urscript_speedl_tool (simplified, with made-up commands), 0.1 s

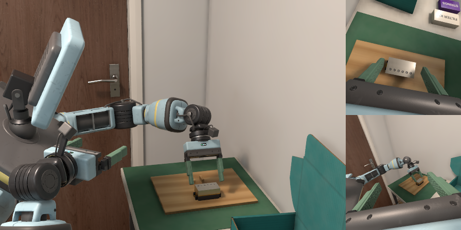R -161 420 920, 43 7 90, 90 -3 -43, 110. L 112 680 1255, 13 82 -56, -97 -1 -24, 88. Camera 1552, 0 35 94, 100 -1 0

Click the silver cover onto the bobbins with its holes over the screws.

right: speedl(in_tool([0.000, 0.000, 0.000, 0.00, 0.00, 0.00]), a=5)
right: rq_move(0)
left: speedl(in_tool([0.039, 0.134, -0.140, 0.00, 0.00, 0.00]), a=5)
left: rq_move(51)
